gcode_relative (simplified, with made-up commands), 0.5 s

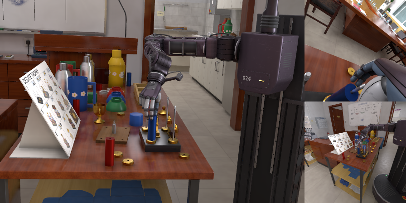R 475 -191 892, 0 2 -100, 93 37 1, 41, tips 12 13 105, 20 66 106, 5 66 106, -9 35 54, -18 34 48. Base. Camera 1400 667 1245, -71 -66 -23, -69 72 5

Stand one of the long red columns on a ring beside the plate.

G91 G1 X-3.3 Y-92.3 Z38.4 A-0.2 B0.4 C-13.4 S42.0
M100 (thumb) 0.2 -1.1 0.0
M100 (middle) 0.0 1.0 0.0
M100 (ring) 0.1 -0.8 1.5
M100 (little) 0.6 0.0 1.5
